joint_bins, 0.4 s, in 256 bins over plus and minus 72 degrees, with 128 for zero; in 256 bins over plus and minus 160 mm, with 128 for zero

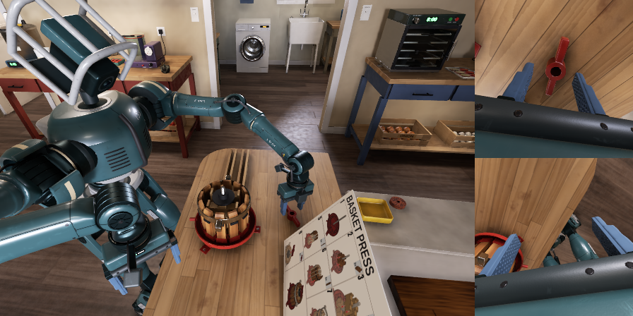R joints 134 61 -125 118 -70 85 85, 385 -272 1004, 1 1 -100, -57 -82 -1, 106. L joints 93 12 -118 45 -67 74 -19, 616 156 838, -1 0 -100, 73 68 -1, 58. Torso joints 346. Base. Camera 665 -440 1504, -31 73 -61, 93 38 -2

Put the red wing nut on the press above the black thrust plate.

128 128 128 128 128 128 128 245 127 127 128 126 128 128 127 135 128 128 128 128
